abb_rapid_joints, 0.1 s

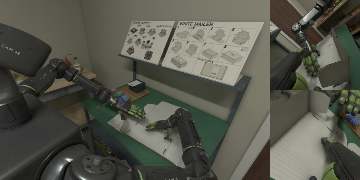R joints 56 37 -57 75 90 -75 -62, 532 -176 876, 2 -6 -100, 4 100 -6, 96, tips 15 19 106, 26 140 100, 1 153 101, -17 145 97, -37 122 87. L joints 103 33 -132 98 25 17 56, 485 14 948, 14 -37 -92, -11 91 -39, 96, tips 16 -17 107, 26 -140 100, 4 -150 106, -17 -142 101, -37 -121 87. Torso joints 454. Base. Camera -3 -370 1501, 72 50 -48, 57 -82 -1
T_ROB_R: MoveAbsJ [56.0,37.1,-56.6,75.2,89.8,-74.6,-62.0], vmax, fine, tool0;
T_ROB_R: g_MoveTo 96.0;
T_ROB_R: Set_thumb [15.1,18.7,105.7];
T_ROB_R: Set_index [25.6,140.4,100.4];
T_ROB_R: Set_middle [0.7,153.4,101.4];
T_ROB_R: Set_ring [-17.4,145.4,97.4];
T_ROB_R: Set_little [-37.4,122.0,86.6];
T_ROB_L: MoveAbsJ [103.1,32.6,-132.5,98.4,24.5,16.8,56.1], vmax, fine, tool0;
T_ROB_L: g_MoveTo 96.0;
T_ROB_L: Set_thumb [15.9,-17.4,106.6];
T_ROB_L: Set_index [26.5,-140.3,100.4];
T_ROB_L: Set_middle [4.3,-150.0,105.7];
T_ROB_L: Set_ring [-16.8,-141.5,100.7];
T_ROB_L: Set_little [-37.5,-121.4,87.0];
Set_torso [454.2];
Set_base [0.0,0.0,0.0];

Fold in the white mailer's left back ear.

T_ROB_R: MoveAbsJ [55.3,36.1,-58.1,73.3,88.6,-74.8,-62.8], vmax, fine, tool0;
T_ROB_R: g_MoveTo 95.9;
T_ROB_R: Set_thumb [16.2,18.0,106.5];
T_ROB_R: Set_index [26.3,139.0,101.8];
T_ROB_R: Set_middle [4.1,143.8,111.2];
T_ROB_R: Set_ring [-17.5,146.5,95.8];
T_ROB_R: Set_little [-37.3,122.1,86.6];
T_ROB_L: MoveAbsJ [107.1,23.7,-140.3,85.7,20.4,24.7,68.8], vmax, fine, tool0;
T_ROB_L: Set_thumb [16.1,-17.6,106.6];
T_ROB_L: Set_ring [-16.7,-141.2,101.5];
Set_base [0.0,0.1,0.0];
